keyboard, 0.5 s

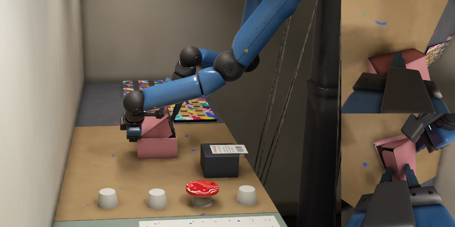R -12 581 1859, -36 93 -2, -93 -37 -6, 39. L -129 661 1838, -7 77 64, -5 -64 77, 0. Base. Camera 717, 0 30 96, 100 0 0

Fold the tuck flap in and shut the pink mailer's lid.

R> d4 f19 z4
